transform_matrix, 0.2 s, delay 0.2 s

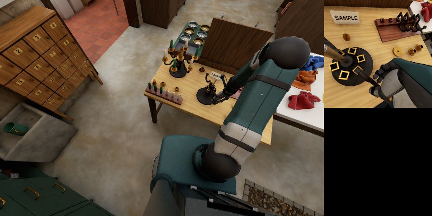R 500 -107 96, -13 58 -81, 21 -78 -59, 21, tips 15 29 124, 24 65 125, 6 64 126. Base. Camera 1 183 886, 43 8 -90, 17 -98 0
matrix: 0.970 0.209 -0.126 0.500 0.243 -0.780 0.577 -0.107 0.022 -0.590 -0.807 0.096; gripper: 0.021; thumb: 0.015 0.029 0.124; index: 0.024 0.065 0.125; middle: 0.006 0.064 0.126
base: 0.000 0.000 0.000

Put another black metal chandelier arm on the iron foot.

matrix: 0.968 0.203 -0.148 0.498 0.251 -0.775 0.581 -0.107 0.003 -0.599 -0.801 0.095
